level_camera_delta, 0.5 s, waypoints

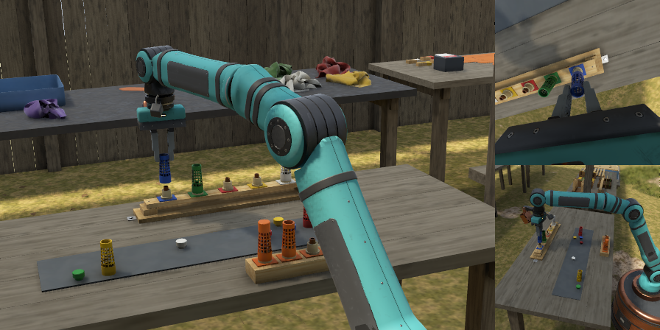R -219 482 1655, 0 100 0, -97 0 -25, 23. Camera 634, -1 30 96, 100 3 0

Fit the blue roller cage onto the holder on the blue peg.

R501527502500500500497
